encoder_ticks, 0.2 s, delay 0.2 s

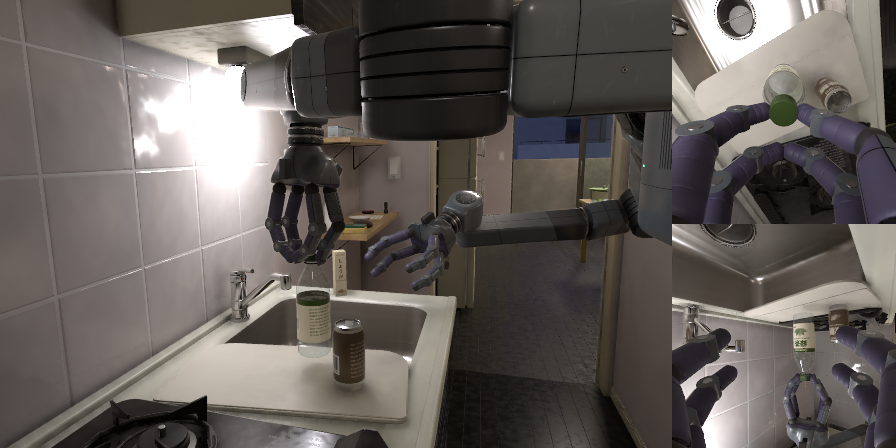R joints -28 47 10 115 -74 46 18, 540 -200 129, 52 75 -40, -82 57 0, 107, tips 22 -64 176, 22 63 176, -22 63 176, -22 -63 176. L joints 87 29 -81 80 -98 99 -150, 641 52 215, 3 8 -100, -94 34 0, 22, tips 22 20 176, 22 -22 176, -22 -7 171, -22 8 171. Torso joints 589. Camera 352 718 376, 32 -93 -15, -95 -32 -3
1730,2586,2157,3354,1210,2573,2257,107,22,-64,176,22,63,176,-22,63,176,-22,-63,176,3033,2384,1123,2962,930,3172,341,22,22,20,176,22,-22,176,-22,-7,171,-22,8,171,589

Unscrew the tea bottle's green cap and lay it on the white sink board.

1730,2586,2157,3354,1211,2573,2257,108,22,-64,176,22,63,176,-22,63,176,-22,-63,176,3034,2384,1123,2962,930,3172,341,8,22,6,171,22,-2,169,-22,-3,169,-22,3,169,589
